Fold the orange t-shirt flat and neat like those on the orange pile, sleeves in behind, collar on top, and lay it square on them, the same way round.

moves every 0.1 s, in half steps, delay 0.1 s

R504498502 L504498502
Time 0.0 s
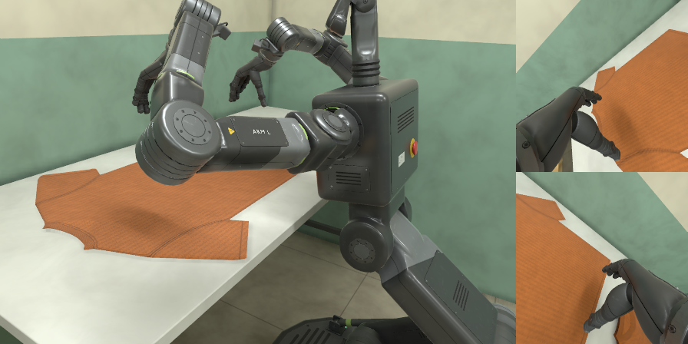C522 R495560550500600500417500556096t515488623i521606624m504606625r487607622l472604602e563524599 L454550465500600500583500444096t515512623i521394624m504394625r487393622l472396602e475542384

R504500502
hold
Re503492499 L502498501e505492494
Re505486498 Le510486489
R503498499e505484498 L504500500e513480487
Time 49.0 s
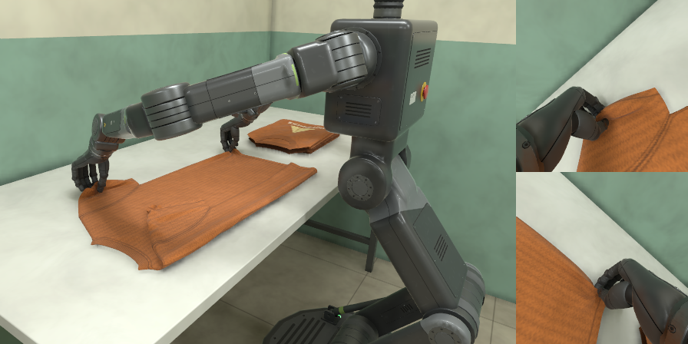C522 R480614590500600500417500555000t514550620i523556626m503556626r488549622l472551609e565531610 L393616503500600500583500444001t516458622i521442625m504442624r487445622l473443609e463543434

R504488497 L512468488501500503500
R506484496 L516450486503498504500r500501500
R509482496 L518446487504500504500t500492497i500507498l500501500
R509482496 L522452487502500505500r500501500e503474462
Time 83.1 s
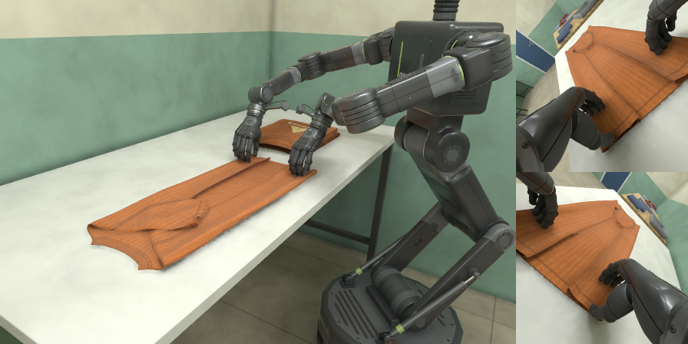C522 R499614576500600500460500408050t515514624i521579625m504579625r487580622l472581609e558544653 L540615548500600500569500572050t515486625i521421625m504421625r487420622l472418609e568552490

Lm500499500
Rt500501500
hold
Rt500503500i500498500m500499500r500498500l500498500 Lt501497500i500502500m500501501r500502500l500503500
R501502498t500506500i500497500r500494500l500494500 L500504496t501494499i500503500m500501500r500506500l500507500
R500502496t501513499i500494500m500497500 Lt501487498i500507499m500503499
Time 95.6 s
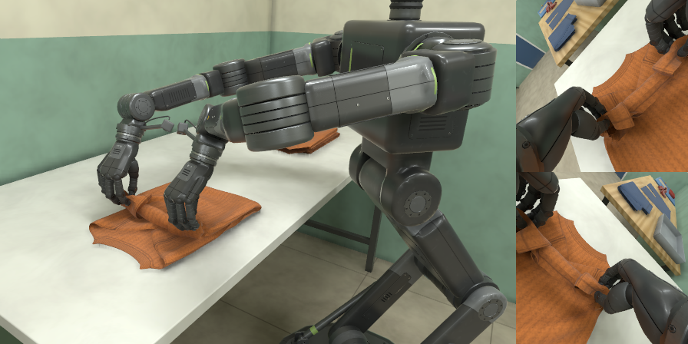C522 R425606468506599514460516409003t517540622i521558625m504558624r487555622l473557609e485541537 L466606441511599511568484572002t517460623i521442626m505443625r487448622l473446609e509531385

R498520495503500499500 L498520495
R502512496 L500512496501500498500
R503502499
hold
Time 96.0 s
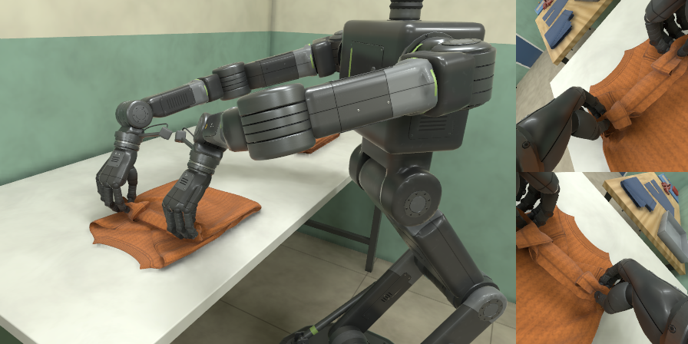C522 R425610467507599516461517410003t517540622i521558625m504558624r487555622l473557609e485543534 L465610440512599513568483571002t517460623i521442626m505443625r487448622l473446609e509534385

hold
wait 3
L504498502
R502498501
hold
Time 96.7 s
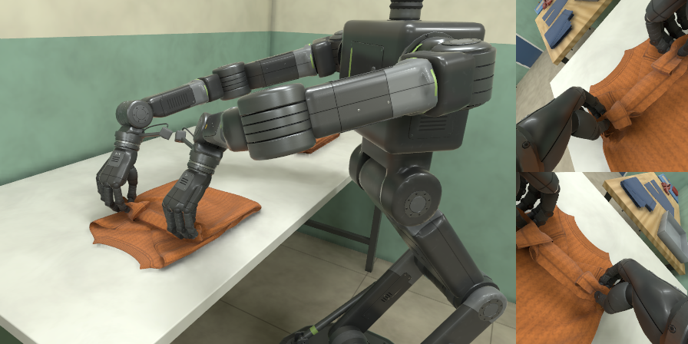C522 R425610468507599516461517410003t517540622i521558625m504558624r487555622l473557609e485543534 L465610441512599513568483571002t517460623i521442626m505443625r487448622l473446609e509534385

hold
hold
R502496501 L503498499499500502500t500488496m500504499
R502496501497500501500t500510497 L503498499496500503500t499495498i500505498m500501499r500496500l500496500
R502494501495500502500t499506498i500495499m500499500r500501500l500501500 L502496501496500503500t499504500i500499499m500498500r500492500l500494500
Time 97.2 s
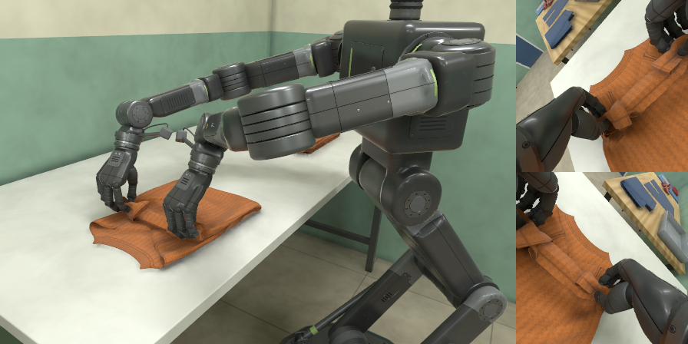C522 R425610468507599516461517410003t517540622i521558625m504558624r487555622l473557609e485543534 L465610441511599512568484571002t517460623i521442626m504443625r487448622l473446609e509534385

R504496500495500502500t499497501i500501500m500503501r500506500l499506500 L502496501496500503500t499506501i500498500l500494500
R503496499496500503500t498491502i500504501m500505501r500508500l500506500 L502496501497500505500t498510501i500493500m499494500r500491500l500493500
R502496501496500503500t498491502l500507500e499496506 L502496501497500505500i500495500m499496500r500496500
R502496501496500503500t498487501i500507500m500506500r500508500l500508500 L503496499496500503500t499509500i500493500m500493500r500493500l500492500
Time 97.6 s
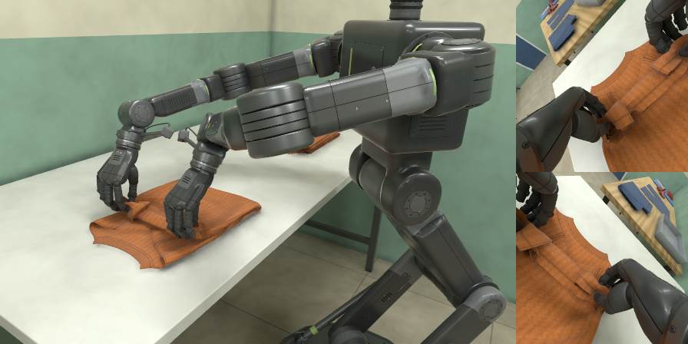C522 R425609468505599512460513409014t515533624i521562625m504562625r487562622l473563609e486543536 L465609441508599509568488572016t515469624i521437625m504438625r487438622l472437609e509533386

R502496501496500503500t499495501i500502500m500502500r500503500l500504500 L503496499496500503500t500502500i500499500m500498500r500498500l500496500
R503496499495500502500t500493500i500506500m500506500r500507500l500507500 L502496501496500503500t500505500i500494500m500494500r500493500l500492500
R503496499495500502500t500499500i500502500m500502500r500502500l500502500 L502496501496500503500t500502500i500498500m500497500r500497500l500497500
R504496500495500502500t500494500i500507500m500507500r500507500l500507500 L503496499496500503500t500507500i500493500m500493500r500493500l500493500
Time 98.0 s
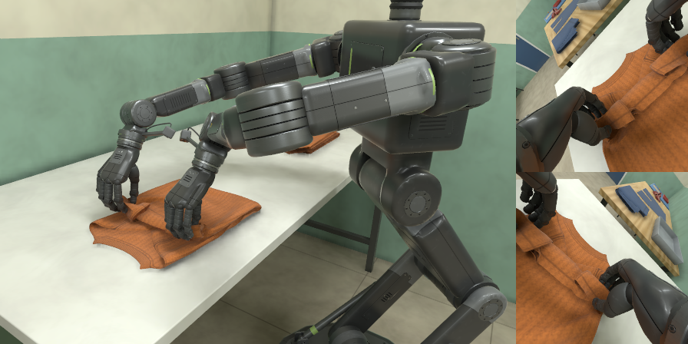C522 R424609468504600509460510409025t515526625i521566625m504567625r487567622l472569609e486543538 L465609441507600507569490572025t515473624i521433625m504433625r487433622l472431609e509533386

R504496502495500502500t500499500i500501500m500501500r500501500l500501500 L503496499496500504500t500502500i500498500m500498500r500498500l500498500
R504494502494500504500t500494500i500506500m500506500r500506500l500506500 L504494502495500506500t500507500i500493500m500494500r500493500l500493500
R505492503491500504500t500498500i500502500m500501500r500501500l500502500 L504492506494500508500t500503500i500498500m500498500r500498500l500498500
R507490504491500504500t500493500i500507500m500507500r500507500l500507500 L504492506494500508500t500508500i500493500m500493500r500493500l500493500
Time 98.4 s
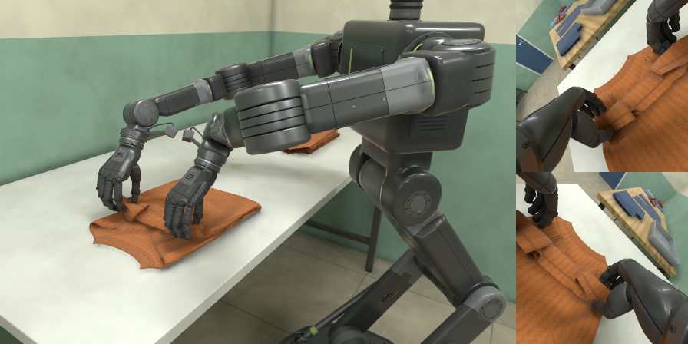C522 R425608468502600504460505408034t515522624i521571625m504571625r487572622l472574610e487544540 L465608441503600503569495572035t515478624i521428625m504428625r487427622l472425609e508533388

R507490504491500504500t500498500i500501500m500501500r500501500l500501500 L504492506492500507500t500502500i500498500m500498500r500498500l500498500
R508490502491500504500t501494500i500506500m500507500r500506500l500506500 L504492506492500507500t500507500i500493500m500493500r500493500l500494500
R507490504489500504500t501499500i500501500m500501500r500501500l500501500 L504490506492500507500t500502500i500498500m500498500r500498500l500498500
R507490504489500504500t500493500i500507500m500507500r500507500l500507500 L504490506492500507500t500507500i500493500m500493500r500493500l501495500
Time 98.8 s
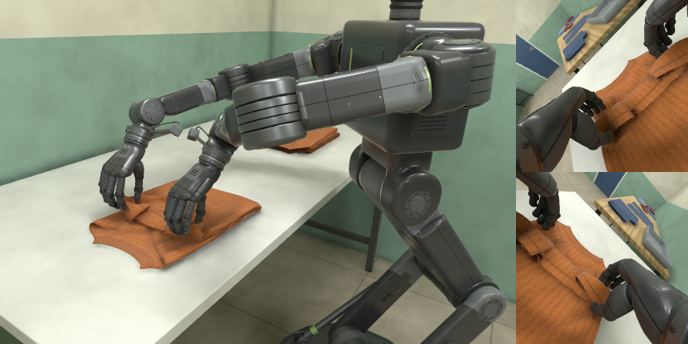C522 R426607469499600498460497408044t515518624i521576626m504576625r487577622l472579610e488545545 L465607442498600498569503572047t514484624i521422625m504422625r487422622l472420609e507533391

R507490504488500505500t500498500i500501500m500501500r500502500l500501500 L503492504491500509500t501502500i500499500m500499500r500499500l500498500
R508490502490500506500t500493500i500507500m500506500r500507500l500506499 L503492504493500510500t501507500i500494500m500494500r500493500l500493500e495494520
R507492504491502504500t500498500i500501500m500501500r500501500l500501499 L504492504494500508500t500502500i500499500m500498500r500499500l500498500
R508490502489500504500t500493500i500507500m500507500r500506500l500507500 L504490506492500507500t500507500i500493500m500493500r500493500l500494499
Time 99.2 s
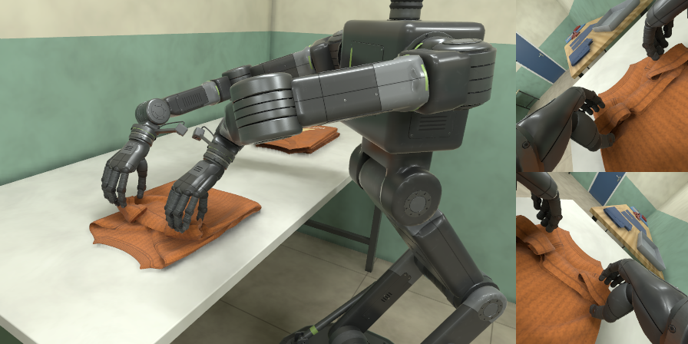C522 R427605469495599489460488409055t515512625i521582626m504582625r487583622l472584609e491547551 L465605444491599491568513572058t515490624i521417625m504417625r487416622l472413609e506531395

R507492504491500504500t500490500i500510500m500510500r500510500l501507499 L504492506492500507500t500508500i500492500m500492500r501492500l500493498
Lt500508500
R503496499497500501500l500504498
Lr500499500
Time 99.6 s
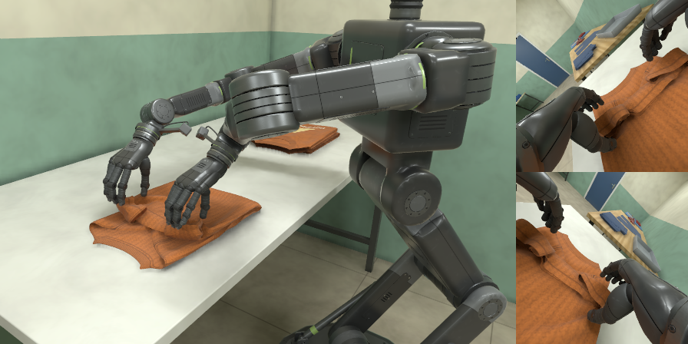C522 R427604470493599485460483410073t515503625i521591626m503591625r487592622l474588609e492548554 L465604445488598488568517571073t515497624i521409625m504409625r488408622l472406608e505531398

hold
hold
hold
R504504497 L501504498
R504510497 L500512500
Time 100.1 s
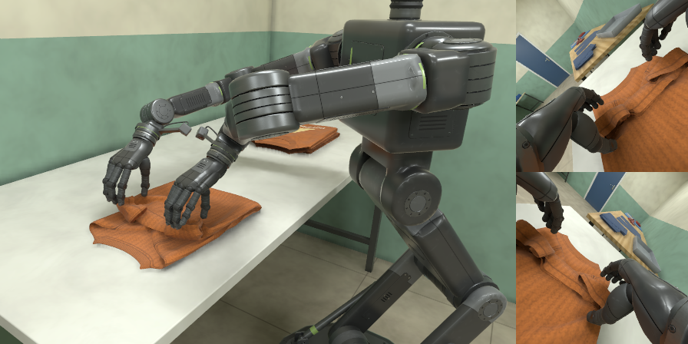C522 R427604470493598484460482410075t515502625i521592626m503591625r487592622l473590609e493548554 L465604444488599488568517571074t515498624i521409625m504409625r488408622l472406607e505531398

R506514496 L502516501
R504514497 L501516503
R504514496 L501516503
R503512495 L498514499
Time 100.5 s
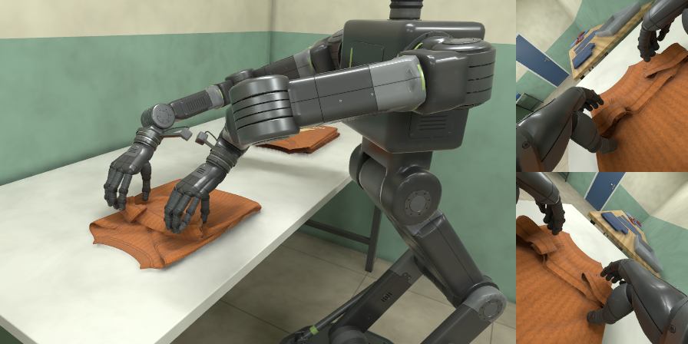C522 R428608469493598484460483410075t515502625i521592626m503591625r487592622l473590609e493550553 L465609445488599488568517571075t515498624i521409625m504409625r488408622l472406607e505534399

R497506487 L493508487
R491500478 L488502479
R487498473 L485498472
R486498471 L482498473
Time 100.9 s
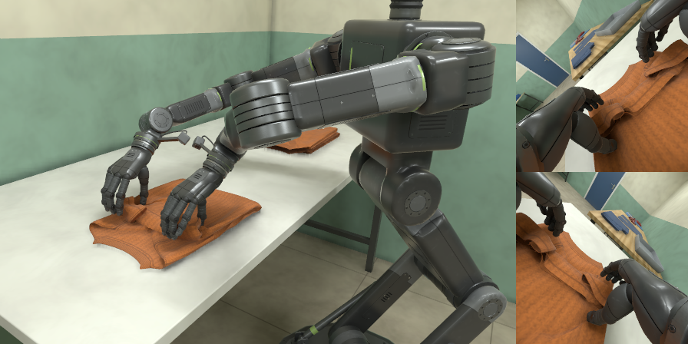C522 R426609466493598484460483410075t515502625i521592626m503591625r487592622l473590609e492551550 L463610442488599488568517571075t515498624i521409625m504409625r488408622l472406607e506535398

R487498473 L482498473e500488487
R487498473 L484496474
R486498475 L486496475
R486496475 L485498472
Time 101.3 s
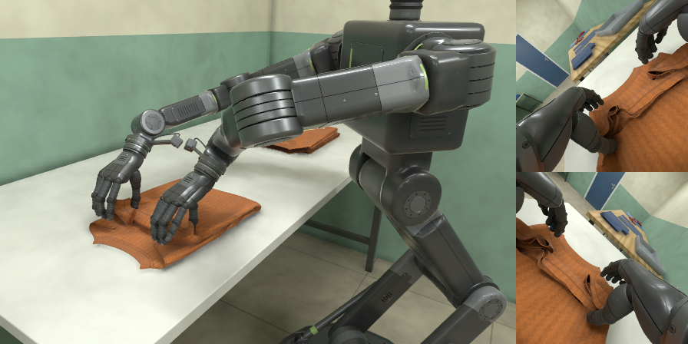C522 R423610461493598484460483410075t515502625i521592626m503591625r487592622l473590609e490552543 L459610437488599488568517571075t515499624i521409625m504409625r488408622l472406607e506533394

R487498473 L485500472
R486498471 L484498474t500499500
R486498475 L486498475499500502500
R487496478497500501500 L486496475496500503500
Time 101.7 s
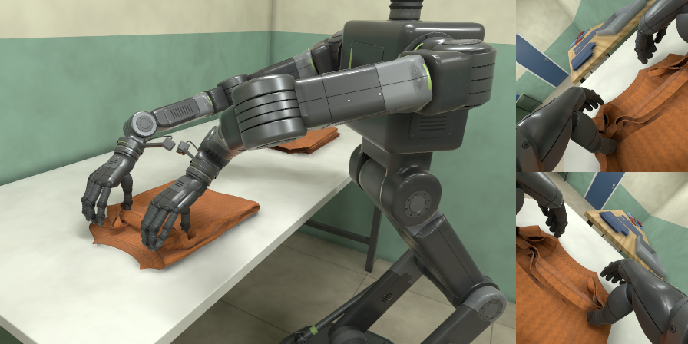C522 R419610455493598484460483410075t515502625i521592626m503591625r487592622l473590609e489552535 L455610431488599488568517571075t515499624i521409625m504409625r488408622l472406607e507532391

R488496479496500503500 L487496478496500503500
R488496479496500503500 L488496479498500504500
R487496478496500503500 L488496479498500504500
R487496478496500503500 L487496478496500503500
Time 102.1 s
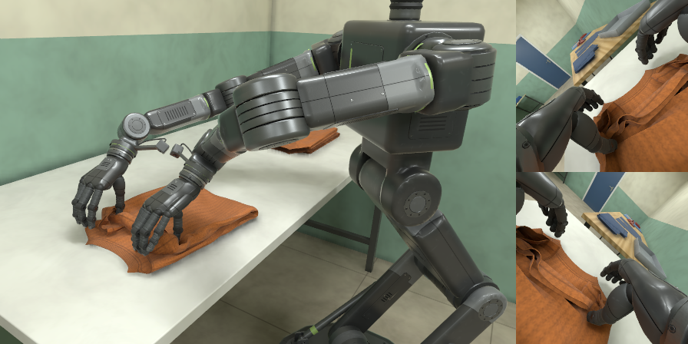C522 R416609450492598482461480410075t515502625i521592626m503591625r487592622l473590609e488552528 L452610427486598486568520571075t515499624i521409625m504409625r488408622l472406607e507532389

R487496478496500503500 L487496478496500503500
R488496479496500503500 L487498478496500503500
R488496479 L488498479498500504500e500490496
R489494481496500503500 L490494479498500504500t500498501e500490496
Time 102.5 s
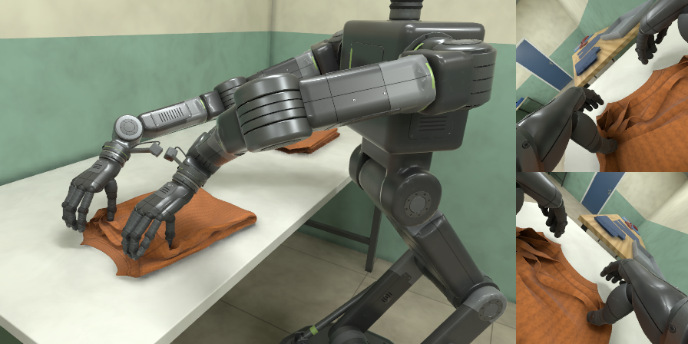C522 R413609445491597479461477411075t515502625i521592626m503591625r487592622l473590609e488552521 L449609422485597483567523570075t515499624i521409625m504409625r488408622l472406607e508531387

R494482486494500504500 L492482485496500504500
R498470495492502503500 L497470492493500505500
R500462500491500504500 L501462498492500507500t499499500
R502462501491500504500e495492524 L502460501494500508500
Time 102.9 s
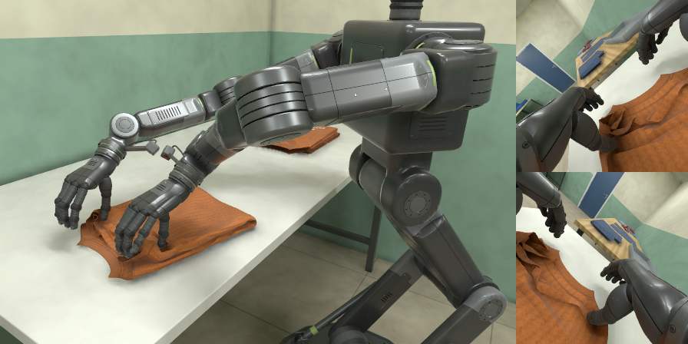C522 R411605443489596475461473412075t515502625i521592626m503591625r487592622l473590609e488551517 L447605419481596480566527570073t515497625i521409625m504409625r488408622l472406607e508529386

R503462499491500504500 L501462498494500508500t500501499
R501462498492500503500 L501464498493500505500
R501476498495500502500 L501478498496500504500
hold
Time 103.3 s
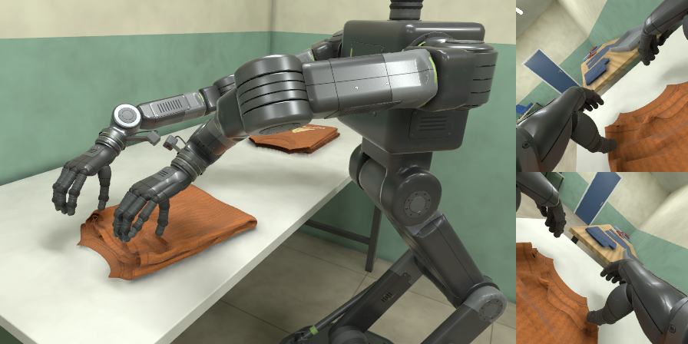C522 R411598442487594469462466414075t515502625i521592626m503591625r487592622l473590609e487550523 L447598418477594475565534568074t515498624i521409625m504409625r488408622l472406607e508525386

L503498499500500500500
hold
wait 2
Rm501499500l500502499 L504498502
R506498505t500502500r500498500 L515500514504500496500
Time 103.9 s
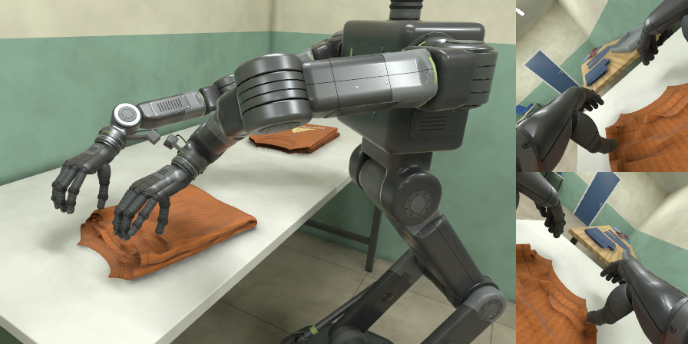C522 R411598442487594469462466414075t515502625i521592626m503591625r487592622l473590609e487550523 L447598418476594475565534568074t515498624i521409625m504409625r488408622l472406607e508525386

R508500511499500502500t500507500i500497500m500498500r500497500l500501500 L528504529509500491500
R508502515t500501500i500501500m499500500 L534506535512500488500e498500504
R509500513497500501500t500505500i500497500m500498500r500497500l499501500 L535506537512500488500e498500508
R509502513497500501500t500501500i500499500m500498500r500499500 L534504535512500488500
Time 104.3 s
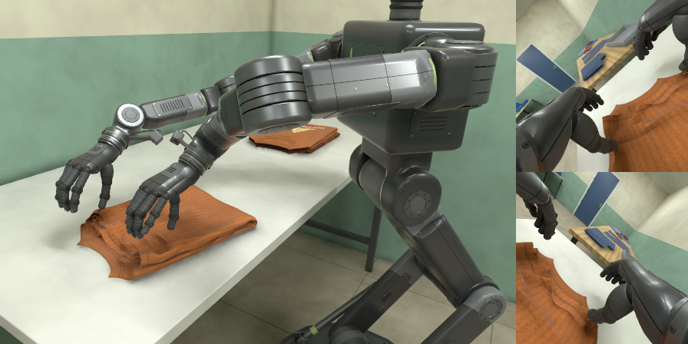C522 R412598444486594468463465414070t515505625i521591626m504590625r487590622l473590609e487551526 L452599425482597482567525570074t515498624i521409625m504409625r488408622l472406607e508525386

R509500513497500501500t500502500i500499500m500499500r500497500l500498500 L534506535512500488500
R509504513497500501500t500508500i500497500m500497500 L537510534512500488500
R507500513496500503500t500502500i500496500m500496500r500496500l500498500 L534506535510500489500
R507502513t500501500 L532510534509500491500
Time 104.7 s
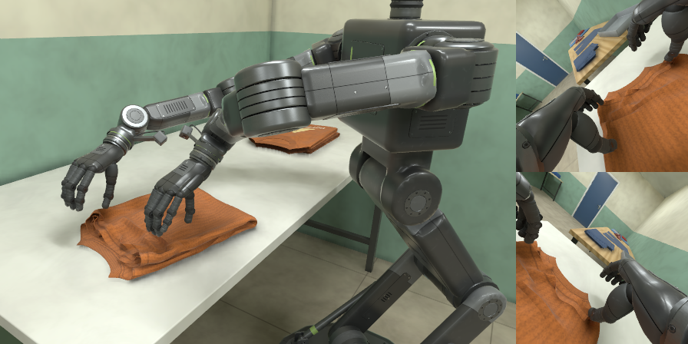C522 R413599447485593466463462415061t515511625i521587626m504587625r487586622l473588609e489553531 L460601433491599491568512572074t515498624i521409625m504409625r488408622l472406607e508527387

R510500512497500501500t500499500i500496500m500496500r500497500l500498500 L528516534508500493500
R509500513497500501500t500503500i500499500m500499500l500498500 L527518531508500493500e496510513
R507502513497500501500t500509499i500497500m500499500 L525514530506500492500
R505502507t500501500i500499500m500499500e508516502 L518508518
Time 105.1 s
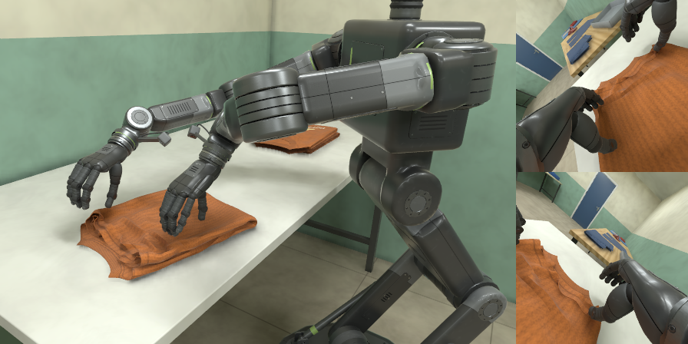C522 R414600450484592464463461416058t515511625i521585626m504584625r487584622l473586609e490554534 L466605440496600496569505572074t515498624i521409625m504409625r488408622l472406607e507529389

Rt500498500i500498500e510520489
Re512526484 L503500499502500501500
Re512526481
Re512526481
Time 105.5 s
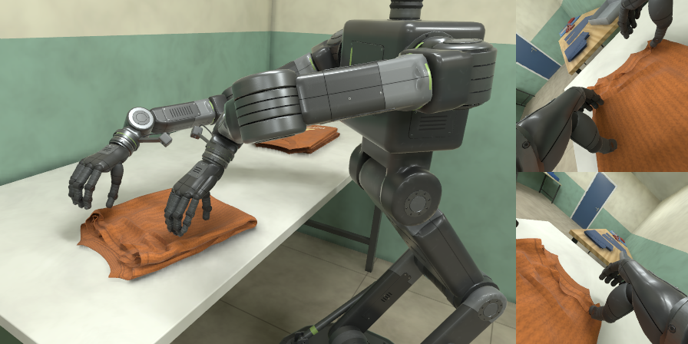C522 R414600450484592464463460416057t515511625i521583626m504583625r487584622l473585609e492558533 L467606442498600498569503572074t515498624i521409625m504409625r488408622l472406607e507530391

Rt500501500i500499500m500498500r500498500l500498500e512524481
R505498503t500504500i500498500m500499500 L511504510501500498500
R506500510497500501500t500501500i500499500m500499500r500499500l500499500 L520510523504500496500
R504506509 L520516523
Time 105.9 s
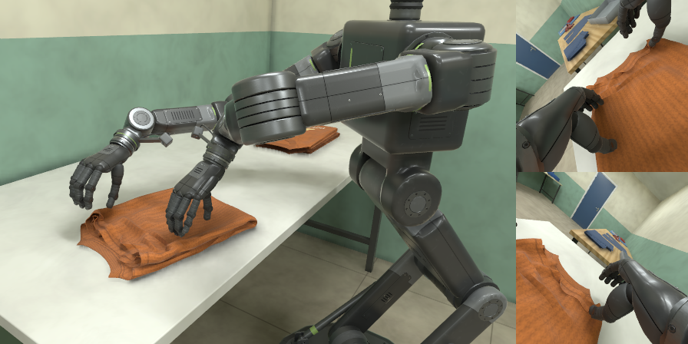C522 R415600451484592464463460416054t515513625i521582626m504582625r487582622l473584609e494563531 L468606443499600499569502572074t515498624i521409625m504409625r488408622l472406607e507531391

R503510504 L510518512
R503512499 L505520503
R503516499 L504518500
R503516499 L504516502
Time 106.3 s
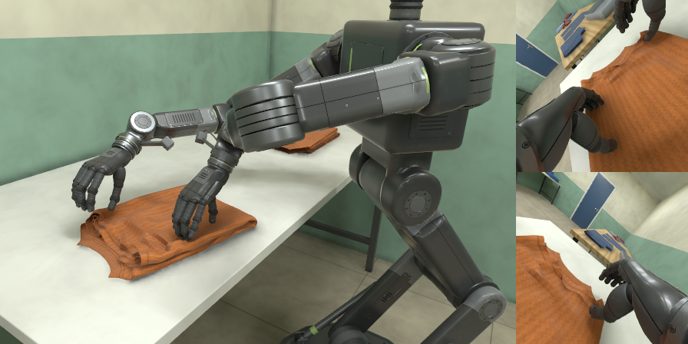C522 R415603452484591463463459416054t515513625i521581626m504582625r487582622l473584609e495565531 L470611446500600500569501573074t515498624i521409625m504409625r488408622l472406607e507535393

R503514499 L503518504
R501512498 L504512502
R497510496
R496508494 L503500499
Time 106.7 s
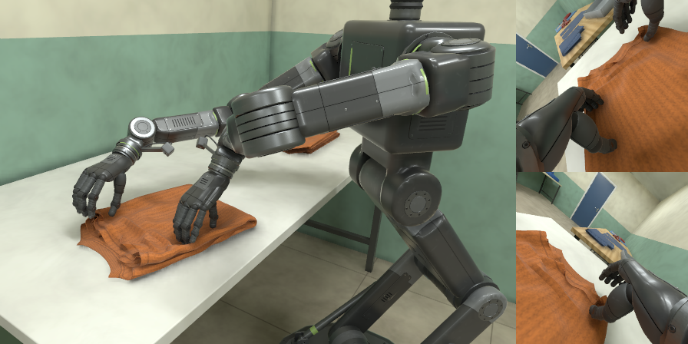C522 R415607452484591463463459416054t515513625i521581626m504582625r487582622l473584609e496566529 L470614446500600500569501572074t515498624i521408625m504408625r488408622l472406607e507536394

R496508494 Li499500500
R495504493 Lt500501500
R490500488 Lm501499500
R487498485
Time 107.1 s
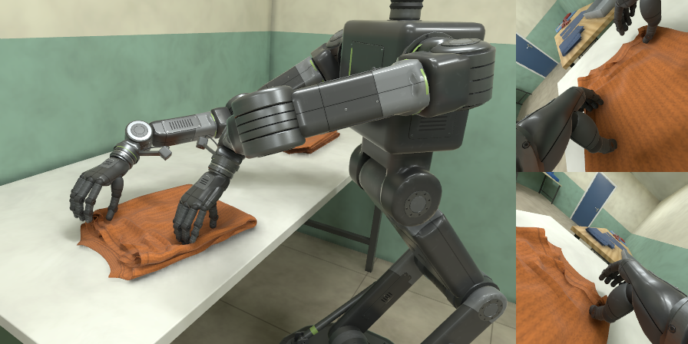C522 R413608450484591463463459416054t515512624i521581626m504582625r487582622l473584609e495565526 L470614446499600500569501572074t515498624i521408625m504408625r488408622l472406607e507537394

R487498482
R486496484
R486498484 Lt500501501m500500501
R486498484
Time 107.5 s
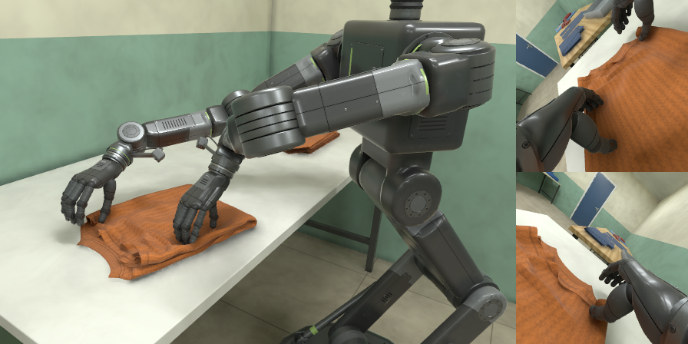C522 R410608447484591463463459416054t515512624i521581626m504582625r487582622l473584609e493562519 L470614446499600500569501572075t515498624i521408625m504408625r488408622l472406607e507537394

R487498485
R487496485 Lt500503500
R489496486 Lt500496500i500504500m500501499r500506500l500505502
R499496484 Lt500489500i500507500m500503499
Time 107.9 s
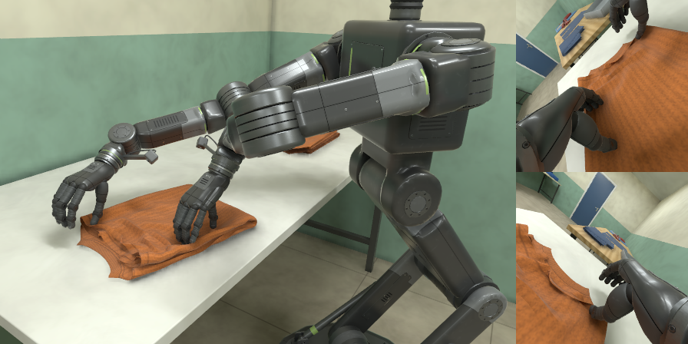C522 R406609444484591462463459416054t515512625i521581626m504582625r487582622l473584609e490555510 L470614446499600500569501572075t515498625i521408625m504408626r488408622l472406607e507537394

R515498483 Lt501483500i500510501m500505500
R523500485 Lt501486499r500503500l500504500
R527500487 Lt500494499i500505500m500504500r500505500l500505500
R526496484 Li500505499m500505499r500507500l500507500
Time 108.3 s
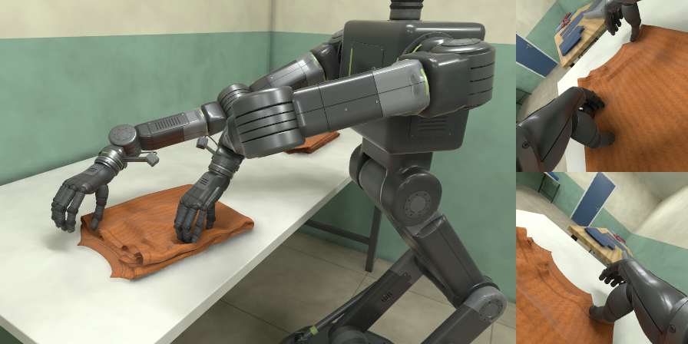C522 R409609440484591463463460416054t515512624i521581626m504582625r487582622l473584609e491556509 L470614446499600500569501572056t516485625i521416626m504412625r488414622l472413610e507537394

R529498483 Li500505499m500506499r500508500l500507500
R527496482 Lm500505500r500507500l500506500
R526498484e505510516 Lm500504501l500504500
R524498483e505506513 Li500502500r500504500l500503500
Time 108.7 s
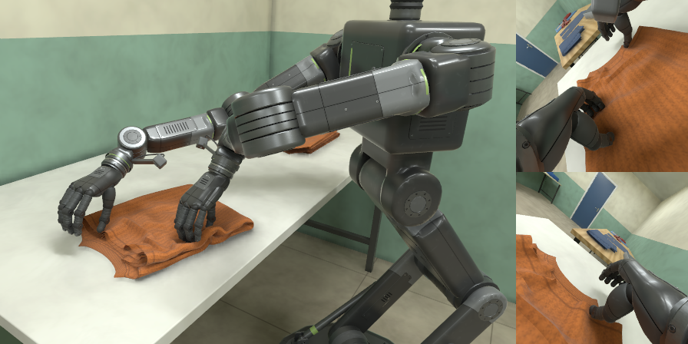C522 R415609436484591463463460416054t515512624i521581626m504582625r487582622l473584609e494563515 L470614446500600500569501572051t515486624i521420625m504419625r488423622l472422609e507536394

R522498482 Lt499500500
R522498482 Li500502500m500502500r500503500l500502500
R522498482
R521498481
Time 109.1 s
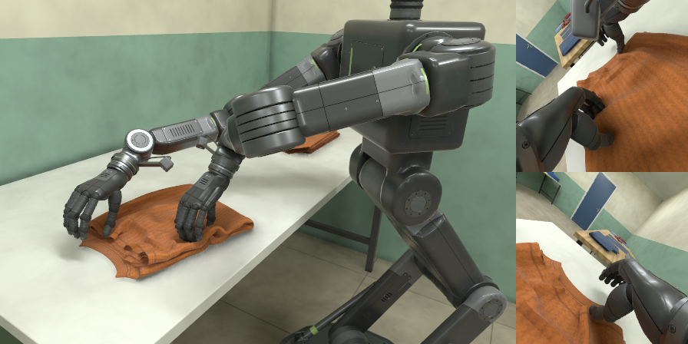C522 R418609433484591463463459416054t515512624i521581626m504582625r487582622l473584609e495564516 L470614446499600500569501572050t515486624i521421625m504420625r488425622l472424609e507536394

R521498481 Ll500501500
R521496479
R522498482 Lr500501500
R516484486
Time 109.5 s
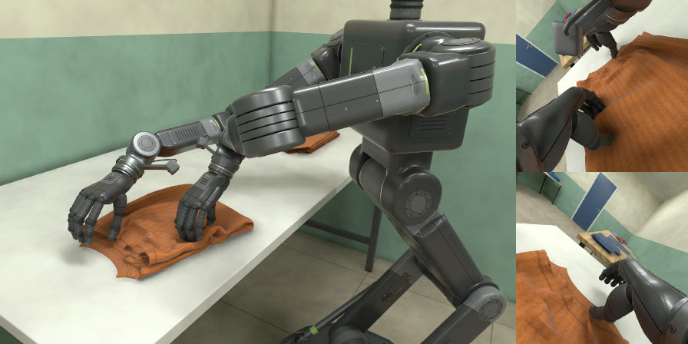C522 R423609428484591463463459416054t515512625i521581626m504582625r487582622l473584609e496566517 L470614446499600500569501572050t515486624i521421625m504421625r488426622l472425609e507536394

R509468491 Lm500501500
R504458493
R503458495
R503470495 Lr500502500l500501500
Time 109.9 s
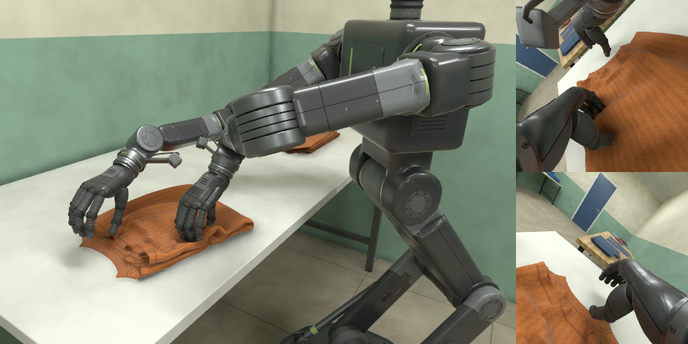C522 R424603426484591463463459416054t515512625i521581626m504582625r487582622l473584609e495565518 L470614446499600500569501572050t515486624i521421625m504421625r488426622l472425609e507536394

hold
hold
Lt500499500i500501500
hold
hold
hold
Li500501500
hold
hold
R502496501 Lm500501500
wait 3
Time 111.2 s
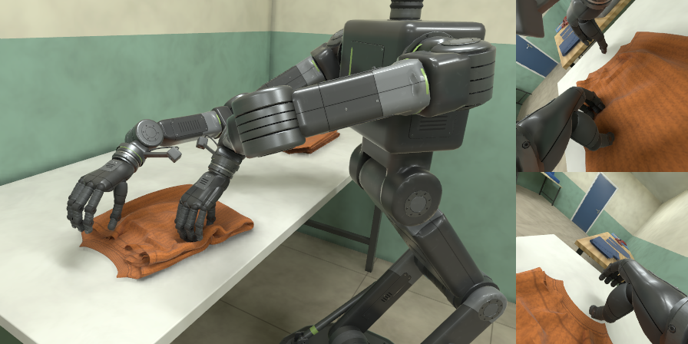C522 R424600426484591463463459416054t515512625i521581626m504582625r487582622l473584609e494564519 L470614446499600500569501572049t515486624i521422625m504422625r488427622l472426609e507536394

Li500501500
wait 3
Lt500501500i501500500m500499500r500498500l500498500
Lt500502500i500497500m500497500r500493500l501494500
Lt500503500i500495500m500496500r500490499l501493500
Lt500503500m500496500r500491499l500491500
Lt500503500i500496500m500497500
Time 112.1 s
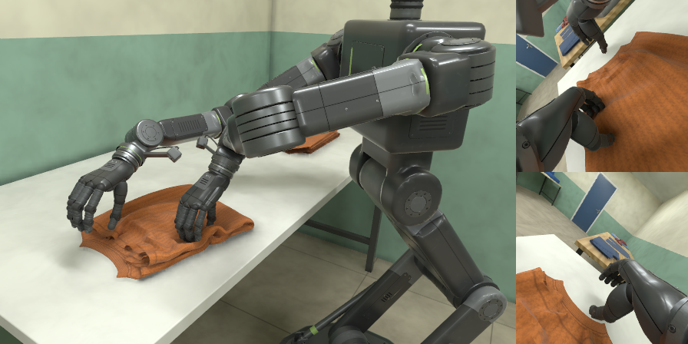C522 R424600426484591463463459416054t515512625i521581626m504582625r487582622l473584609e494564519 L470614446500600500569501572054t515488624i521419625m504418625r488418621l473418610e507536394

Lm499498500
Lt500502500m499498500
Lt500504500i501496500m499497500r500498500l501498500
Lt500505500i501495500m500496500l501497500
Lm500496500
Lt500503500
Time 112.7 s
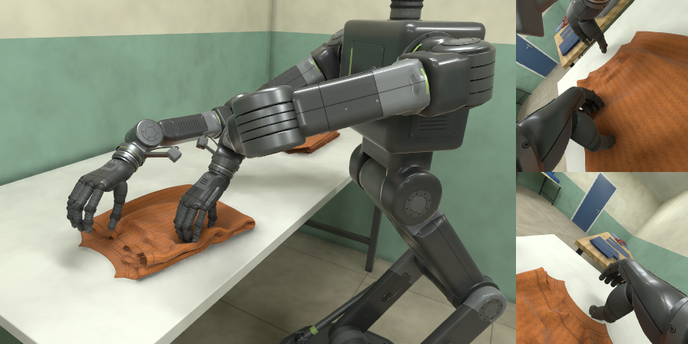C522 R424600426484591463463459416054t515512625i521581626m504582625r487582622l473584609e494564519 L470614446500600500569500572062t515492624i521414625m503415625r488415621l473412609e507536394

Lt500505500i500496500m500496500r500497500l500498499
Lm500496501
Lt500505500i500495501m501495501r500496500l500497499
Lt500505499i500495500m501495500r500496500l499495498
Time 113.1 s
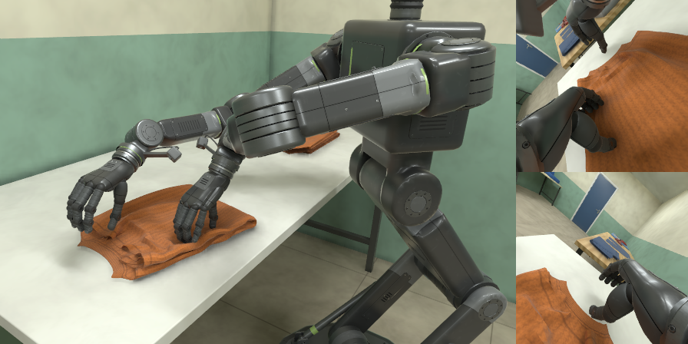C522 R424600426484591463463459416054t515512625i521581626m504582625r487582622l473584609e494564519 L470614446500600500569500572071t515496624i521410625m504410625r488412621l473412610e507536394

Lt500506500i500494500m500494500r500495500l499494498
Lt500507499i500494499m500493499r500496500l499495498
L501498498t500507500i500494500m500493500r500496500l499494498
hold
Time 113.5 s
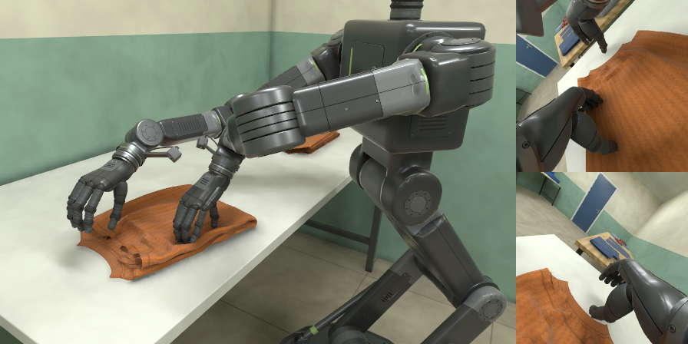C522 R424600426484591463463459416054t515512625i521581626m504582625r487582622l473584609e494564519 L470614446500600500569501572082t515501624i521404625m504405625r488407621l473408608e507536394

Lm500496500
Lt500498501r500501500l500499500
Lt501482502i499508501m500505500r500502500l500502501
Lt501468500i499516502m500509500
Lt502459496i499521501m500512500
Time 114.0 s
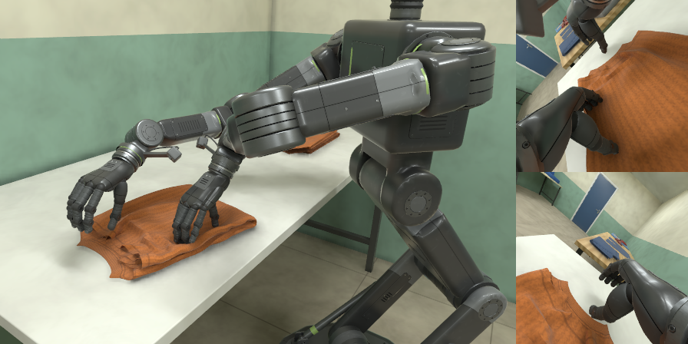C522 R424600426484591463463459416054t515512625i521581626m504582625r487582622l473584609e494564519 L470614446500600500569501572079t515498626i521404626m504403625r488407621l472405607e507536394

Lt502470495i500516500m500510500r500502500l500502501
L502500501t501482494i500517497m500515499r500507500l501506502
Lt500498498i500511497m500513499r500512500l501511501
R504498502t500498500i500502500m500501500r500502500l500502500 Lt499504501i500509498m500513499r500516500l500515501
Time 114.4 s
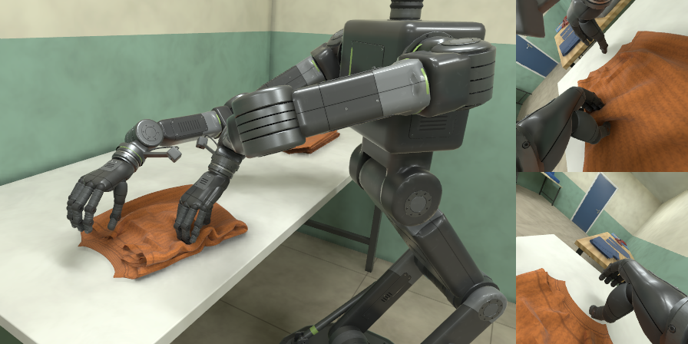C522 R424600426484591463463459416054t515512625i521581626m504582625r487582622l473584609e494564519 L470614446499600500569501573027t517463621i520424626m504418625r488412621l472410609e507536394

R514494531503502499500m500502500 L506488501t499507502i501503499m500507500r500516500l500516500
R529492568505506498500 L510472503496500503500t499507502i501501500r500512500
R535490591506508496500t500496500i500503500m500503500r500503500l500503500 L509464504495500506500r500508500l500507500
R539488593506508496500t500498500i500502500m500501500r500501500l500501500 L510462507495500506500t499504501i500499501e495476506
